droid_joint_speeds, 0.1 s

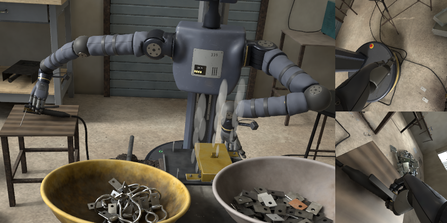R joints -12 84 -121 39 86 77 24, 17 -800 470, 0 -28 -96, 96 27 -8, 22, tips 12 28 124, 20 65 125, 5 66 126, -12 60 121, -28 63 109. L joints 79 35 -117 131 70 -73 -106, 300 123 484, 41 -21 -89, 80 -37 46, 0, tips 64 -95 80, 23 -80 105, 4 -84 111, -13 -78 105, -32 -68 91. Torso joints 373. Base. Camera 1660 26 1296, -90 -10 -42, -14 99 6

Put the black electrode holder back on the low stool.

[-0.08, -0.16, 0.01, -0.19, 0.09, -0.01, 0.05, 0.93, 0.017, -0.005, 0.003, 0.000, 0.000, 0.000, 0.000, 0.000, 0.000, 0.000, 0.000, 0.000, 0.000, 0.000, 0.000, 0.00, 0.00, 0.00, 0.00, 0.00, 0.00, 0.00, 1.00, 0.000, 0.000, 0.000, 0.000, 0.000, 0.000, 0.000, 0.000, 0.000, 0.000, 0.000, 0.000, 0.000, 0.000, 0.000, 0.000, 0.000, 0.000, 0.00]
